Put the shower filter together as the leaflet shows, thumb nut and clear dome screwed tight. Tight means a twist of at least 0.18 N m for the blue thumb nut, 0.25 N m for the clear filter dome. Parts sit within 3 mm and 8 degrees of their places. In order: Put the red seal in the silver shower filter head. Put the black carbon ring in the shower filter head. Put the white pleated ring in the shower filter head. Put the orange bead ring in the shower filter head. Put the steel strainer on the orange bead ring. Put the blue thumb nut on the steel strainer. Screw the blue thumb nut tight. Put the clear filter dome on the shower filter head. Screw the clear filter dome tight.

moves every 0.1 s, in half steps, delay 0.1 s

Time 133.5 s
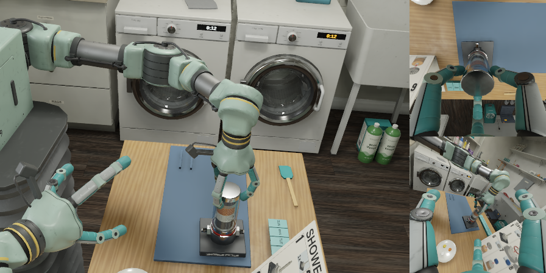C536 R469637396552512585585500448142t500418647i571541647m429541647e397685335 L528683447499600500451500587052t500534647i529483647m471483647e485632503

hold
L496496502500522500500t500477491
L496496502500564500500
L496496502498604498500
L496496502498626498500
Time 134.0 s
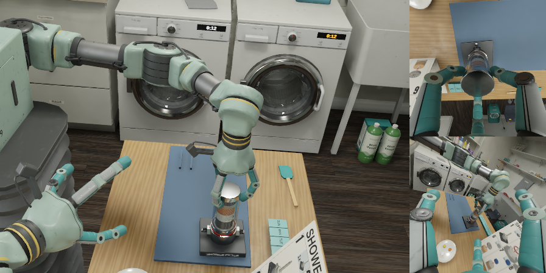C536 R469637396552512585585500448142t500418647i571541647m429541647e397685335 L528683447499600500468500595051t500534646i529483646m471484647e485631503

L496496502498634500500
L496496502500634500500
L496496502500636500500
L496496502498636498500
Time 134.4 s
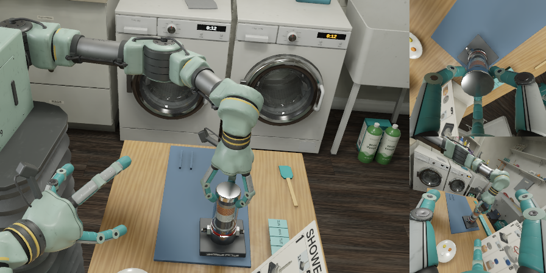C536 R469637397552512585585500448142t500418647i571541647m429541647e397685335 L528683447499600500542500591051t500534646i529482646m471484647e485627503

L496496502498636500500
L496496502498636500500
L496496502498636500500e497494492
L496496502498636498500
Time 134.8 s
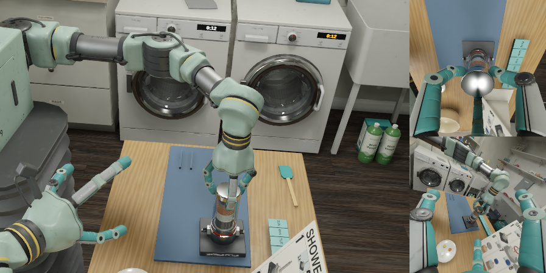C536 R469637397552512584585500448142t500418647i571541647m429541647e397685335 L528683447499600500594501535051t500533646i529482646m471484647e485625503

L496496502498636498500i474517487
L496496502498636498500
L496496502500636500500
L496496502500636500500
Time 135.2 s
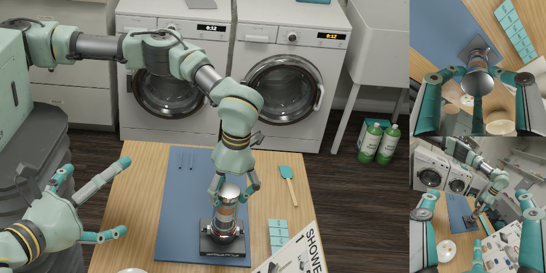C536 R469637396552512585585500448142t500418647i571541647m429541647e397686335 L528683447500600500592500460051t500533646i529483646m471483647e485623503

L496496502500636500500
L496496502498636500500
L496496504498636500500
L496496504498636500500
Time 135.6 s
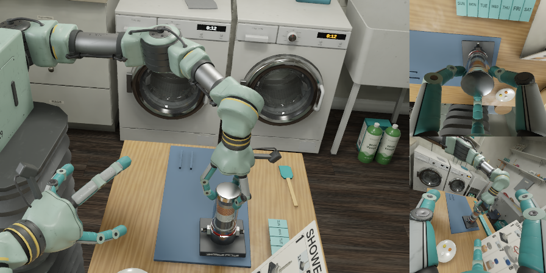C536 R469637396552512584585500448142t500418647i571541647m429541647e397686335 L528683447499600500537500407051t500533646i529483646m471483647e485621503

L496496504498636500500
L496496502498636500500
L496496502498622500500
L496496502500600500500i474518487
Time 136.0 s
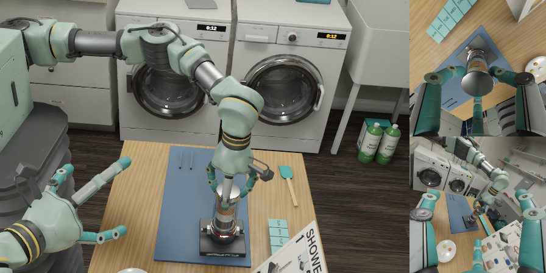C536 R469637396552512584585500448142t500418647i571541647m429541647e397686335 L528683447499600500461499408051t500533646i529482646m471483647e484619503

L496496502500578500500
L496496502500566500500
L496496502498562500500
L496496504498562500500
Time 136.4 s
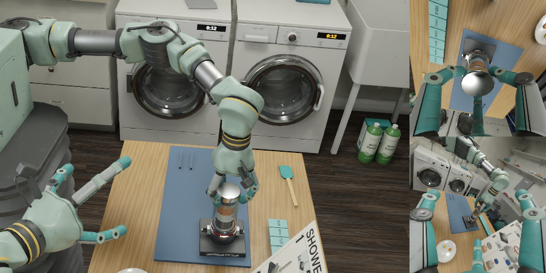C536 R469637396552512585585500448142t500418647i571541647m429541647e397686335 L528683447499600500424499435051t500533646i529482646m471484647e484618502

L496496504498552500500
L496496504500532500500
Li476520487m529513486
hold
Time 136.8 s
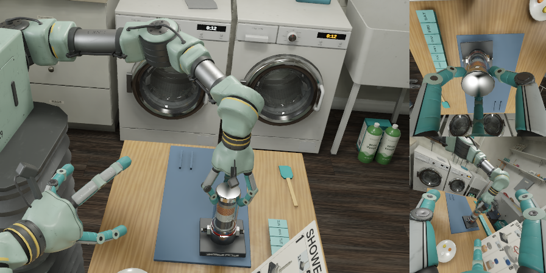C536 R469637396552512584585500448142t500418647i571541647m429541647e397686335 L528683447499600500410499457051t500533646i527481646m469485647e484618502

L496496504
Li478521487m531512486
Lt500483494i482517491m523510491
Lt500494498i494506498m508503498
Lt500501500i500499500m499500500
Lt500502500i502499500m498499500
Lt500503500i503499500m498498500
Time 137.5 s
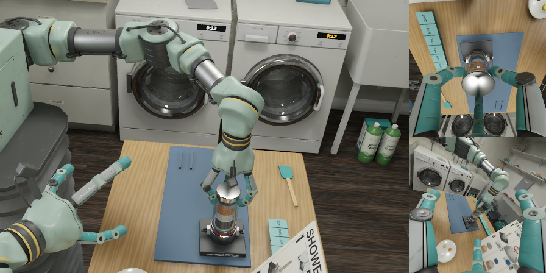C536 R469637396552512585585500448142t500418647i571541647m429541647e397685335 L528683447499600500410499457056t500536647i529480646m467484647e484618502

Lt500504500i503499500m497498500
Lt500508500i508497500m494495500
Lt500506500i507498500m495495500
Lm497496500
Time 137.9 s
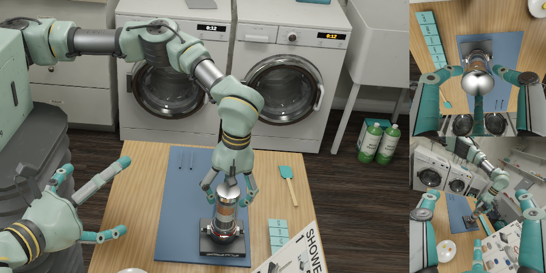C536 R469637397552512585585500448142t500418647i571541647m429541647e397685335 L528683447499600500409499458068t500543647i535478646m463480647e484618502

hold
L496496502t500504500i504499500m497497500
L496490502t500505500i504498500m496497500
L496480502t500504500
L492460505496500494500i502499500e501486514
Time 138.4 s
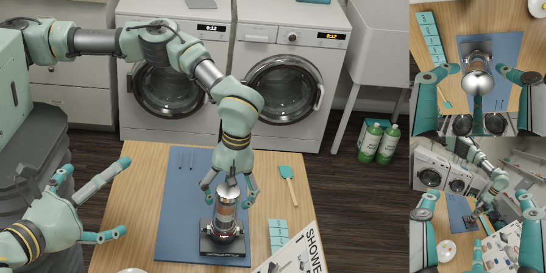C536 R469637396552512585585500448142t500418647i571541647m429541647e397686335 L528683447499600500409499458078t500547647i540477646m460477647e484617502

L485442509493498488500e501474540
L471428520489494479500
L456424529484490471500
L438424538480488463500
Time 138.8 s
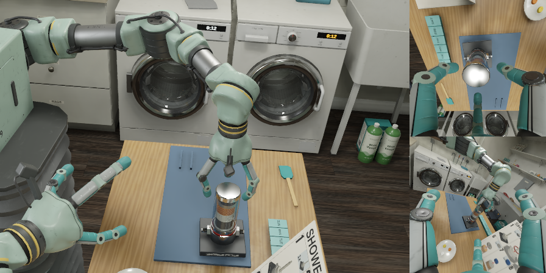C536 R469637396552512585585500448142t500418647i571541647m429541647e397685335 L526674448507600496410504456080t500548647i541476646m458476647e484611513

L423430543475486461500
L413434548473486460500
L409438548471488462500
L413444546474490464500
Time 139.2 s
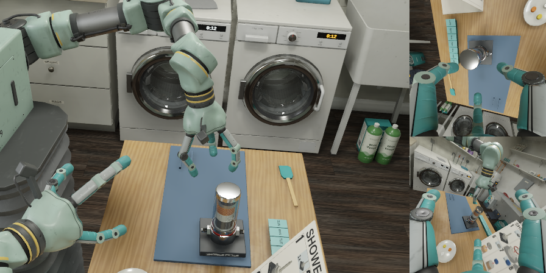C536 R469637397552512585585500448142t500418647i571541647m429541647e397685335 L515662454530594485417518448080t500548647i541476646m458476647e480605535

L432456536478492473500
L454470525485494483500
L475484514491496491500
hold
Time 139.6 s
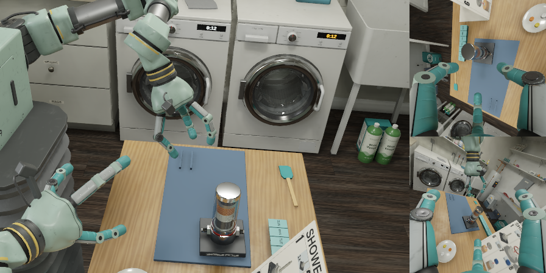C536 R468637397552512585585500448142t500418647i571541647m429541647e397685335 L505655459545586476423524441080t500548647i541476646m458476647e477603544

L494496504
hold
hold
hold
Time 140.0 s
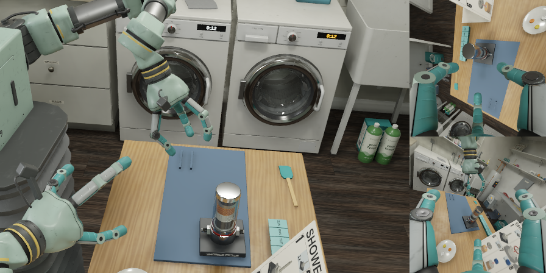C536 R469637396552512585585500448142t500418647i571541647m429541647e397685335 L504655460546585475423525441080t500548647i541476646m458476647e477603545

hold
hold
hold
hold
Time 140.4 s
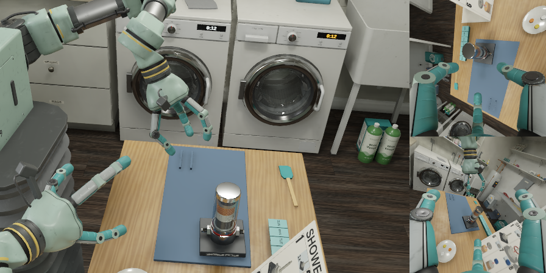C536 R469637397552512585585500448142t500418647i571541647m429541647e397685335 L504655460546585475423525441080t500548647i541476646m458476647e477603545

hold
hold
hold
hold
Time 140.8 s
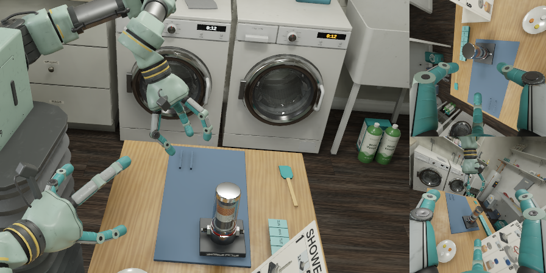C536 R469637396552512585585500448142t500418647i571541647m429541647e397685335 L504655460546585475423525441080t500548647i541476646m458476647e477603545

done
